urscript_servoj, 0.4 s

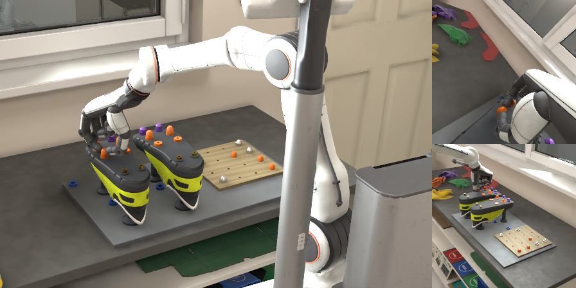R joints -19 12 101 9 38 -38, 634 262 163, 0 1 -100, 82 57 1, 3, tips 24 48 154, 26 82 157, 9 64 89, -14 61 79, -31 59 72. Torso joints 395. Base. Camera -916 758 981, 80 -42 -44, -45 -89 4
servoj([-0.3330, 0.2009, 1.7618, 0.1563, 0.6580, -0.6592])
rq_move(249)
set_thumb([0.024, 0.048, 0.154])
set_index([0.026, 0.082, 0.157])
set_middle([0.009, 0.064, 0.089])
set_ring([-0.014, 0.061, 0.079])
set_little([-0.031, 0.059, 0.072])
set_torso([0.395])
set_base([0.000, 0.000, 0.0000])

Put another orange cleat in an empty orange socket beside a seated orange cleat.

servoj([-0.3323, 0.1932, 1.7470, 0.1386, 0.6842, -0.6539])
rq_move(230)
set_thumb([0.024, 0.041, 0.154])
set_index([0.025, 0.091, 0.157])
set_middle([0.009, 0.063, 0.094])
set_ring([-0.014, 0.060, 0.081])
set_little([-0.031, 0.057, 0.075])
